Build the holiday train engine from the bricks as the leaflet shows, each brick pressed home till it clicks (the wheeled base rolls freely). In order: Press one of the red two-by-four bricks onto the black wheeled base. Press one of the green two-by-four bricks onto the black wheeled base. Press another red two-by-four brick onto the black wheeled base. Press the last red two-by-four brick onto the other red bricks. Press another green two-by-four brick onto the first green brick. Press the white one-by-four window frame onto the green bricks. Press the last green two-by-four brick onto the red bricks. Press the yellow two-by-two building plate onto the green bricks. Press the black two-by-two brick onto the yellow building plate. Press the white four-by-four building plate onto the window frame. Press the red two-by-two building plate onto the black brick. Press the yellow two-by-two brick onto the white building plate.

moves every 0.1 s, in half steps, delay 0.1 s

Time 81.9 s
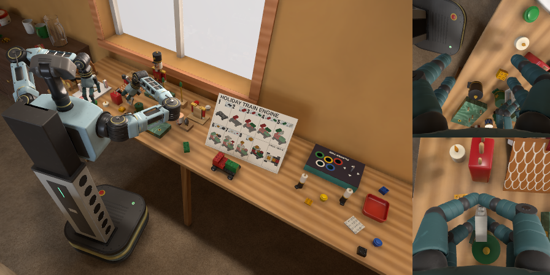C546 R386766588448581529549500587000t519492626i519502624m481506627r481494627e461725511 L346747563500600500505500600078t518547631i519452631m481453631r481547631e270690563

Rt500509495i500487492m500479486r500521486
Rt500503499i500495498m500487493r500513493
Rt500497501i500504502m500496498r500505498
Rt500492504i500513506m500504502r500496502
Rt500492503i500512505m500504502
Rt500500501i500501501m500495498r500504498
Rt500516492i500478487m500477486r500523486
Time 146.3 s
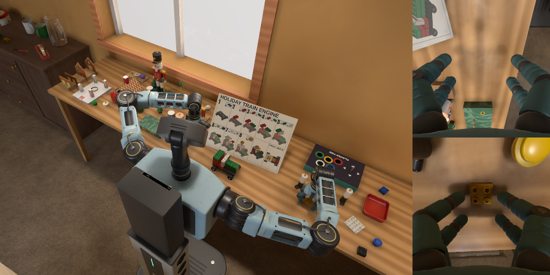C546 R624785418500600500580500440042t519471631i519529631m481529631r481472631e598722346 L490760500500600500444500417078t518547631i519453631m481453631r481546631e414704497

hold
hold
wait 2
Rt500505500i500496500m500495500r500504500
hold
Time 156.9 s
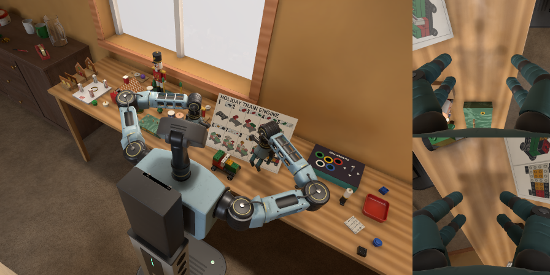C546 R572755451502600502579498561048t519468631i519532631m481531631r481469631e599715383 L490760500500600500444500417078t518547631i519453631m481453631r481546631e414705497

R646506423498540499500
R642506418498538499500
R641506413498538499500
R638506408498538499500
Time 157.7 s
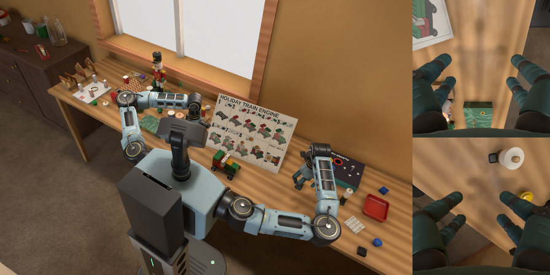C546 R617757424501600500598499522048t519468631i519532631m481531631r481469631e599717352 L490760500500600500444500417078t518547631i519453631m481453631r481546631e414705497

R617506385498540499500
R613506380498538499500
R608506376498538499500
R604506373498538499500
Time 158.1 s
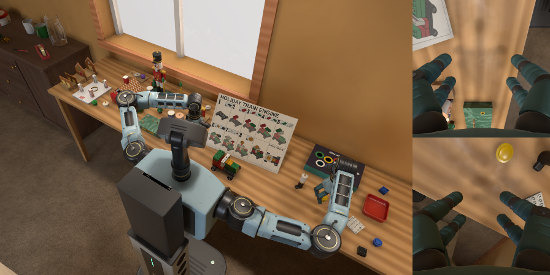C546 R636759406500600500600500500048t519468631i519532631m481531631r481469631e596717342 L490760500500600500444500417078t518547631i519453631m481453631r481546631e414705497

R600504370500540497500
R596504367500540497500
R591506363498540499500
R586514362500538500500
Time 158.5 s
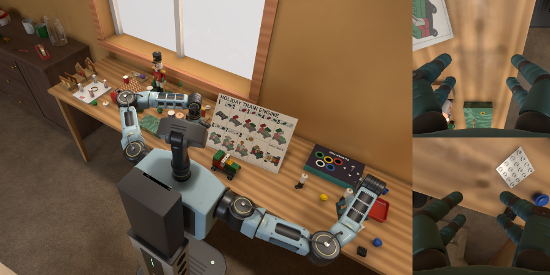C546 R652759385500600500598500478048t519468631i519532631m481531631r481469631e594717337 L491760500500600500444500417078t518547631i519453631m481453631r481546631e414705497

R580524368498538499500
R562544392498534499500
R541558424498528499500
R522548457498518499500
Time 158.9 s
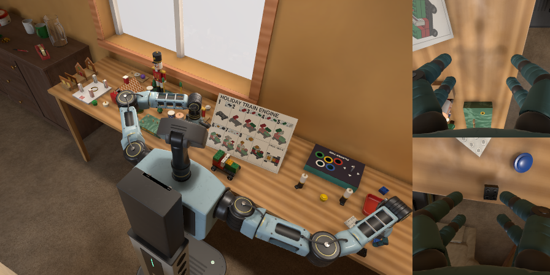C546 R664764366499600501591501459048t519468631i519532631m481531631r481469631e594717337 L491760500500600500444500417078t518547631i519453631m481453631r481546631e414705497

R510530480
hold
R500502497500502497500
hold
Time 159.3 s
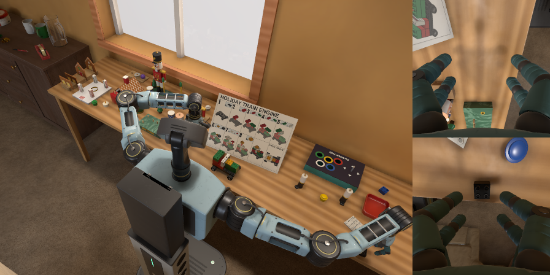C546 R667769362499600500589501454048t519468631i519532631m481531631r481469631e594718337 L491760500500600500444500417078t518547631i519453631m481453631r481546631e414705497

hold
hold
R492524487
R485550477
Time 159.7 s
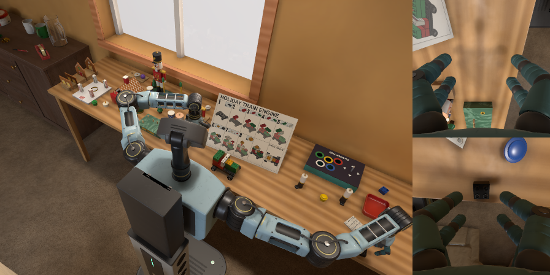C546 R667770362500600500588500453048t519468631i519532631m481531631r481469631e594718337 L491760500500600500444500417078t518547631i519453631m481453631r481546631e414705497

R486568475
R490570483
R494558491500500500500
R495542496
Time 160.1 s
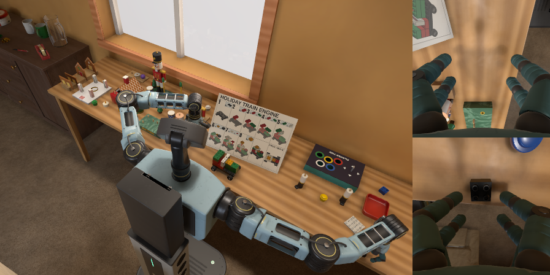C546 R665780358500600500588500453048t519468631i519532631m481531631r481469631e592718334 L491759500500600500444500417078t518547631i519453631m481453631r481546631e414705497

R496524499
hold
hold
hold
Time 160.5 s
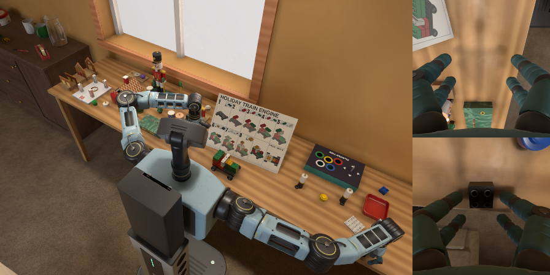C546 R665784358500600500588500453048t519468631i519532631m481531631r481469631e593719334 L491760500500600500444500417078t518547631i519453631m481453631r481546631e414705497

hold
hold
hold
R496496502
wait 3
Rt500506500i500494500m500494500r500506500
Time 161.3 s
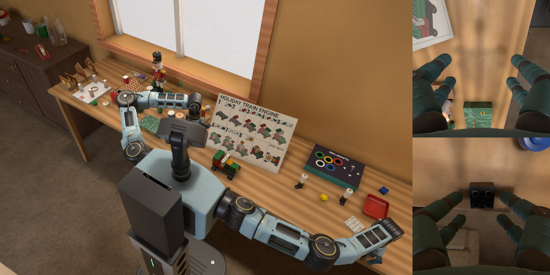C546 R665784359500600500588500453048t519468631i519532631m481531631r481469631e593719334 L491760500500600500444500417078t518547631i519453631m481453631r481546631e414705497

Rt500512500i500488500m500488500r500512500
Rt500512500i500488500m500488500r500512500
Rt500512500i500488500m500487500r500512500
Rt500503499i500495499m500494498r500505499
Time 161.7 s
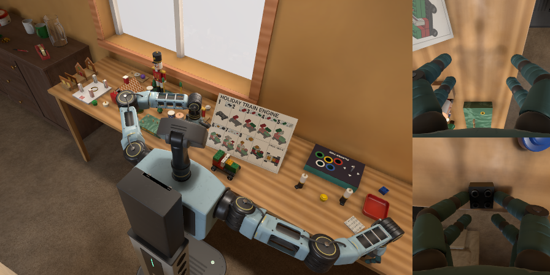C546 R665784359500600500588500453029t519478631i519523631m481521631r481479631e593719334 L491760500500600500444500417078t518547631i519453631m481453631r481546631e414705497

Rt500514494i500477490m500479490r500521491
Rt500525487i500460477m500466478r500534479
Rt500531483i500455470m500463473r500537473
R497496500t500530484m500474481r500527480
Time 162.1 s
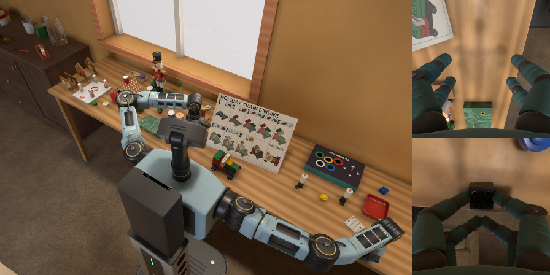C546 R665784359500600500588500453025t519480630i519521631m481505625r481495626e593719334 L491760500500600500444500417078t518547631i519453631m481453631r481546631e414705497

R494484508500498500500t500532483i500454468m500472480r500528479
R492468524500492500500i500453468
R485456561500482500500
R475452601500470500500
